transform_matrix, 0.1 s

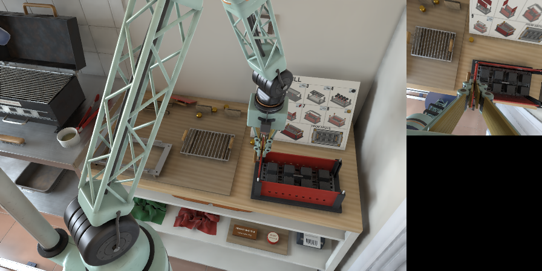R 561 -261 200, 6 2 -100, 19 -98 0, 4. Base. Camera -176 -402 1054, 61 32 -72, 41 -91 -5
matrix: 0.979 0.194 0.064 0.561 0.194 -0.981 0.016 -0.261 0.066 -0.003 -0.998 0.200; gripper: 0.004
base: 0.000 0.000 0.000

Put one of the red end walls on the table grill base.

matrix: 0.979 0.195 0.065 0.560 0.194 -0.981 0.015 -0.261 0.067 -0.002 -0.998 0.197; gripper: 0.000
